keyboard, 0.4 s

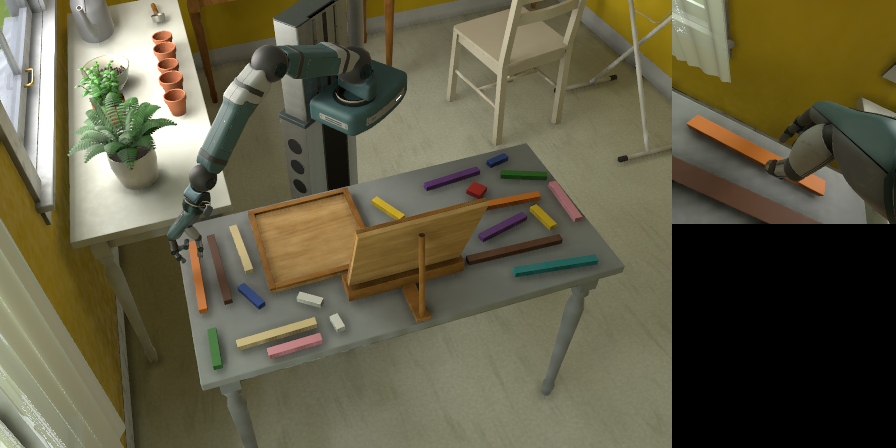R -490 1394 1242, 22 93 -30, -96 15 -24, 20, tips 15 22 124, 16 71 125, 6 44 74. Base. Camera 2216, -4 72 69, 100 5 0

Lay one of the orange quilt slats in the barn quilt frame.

> d3 s8 k1
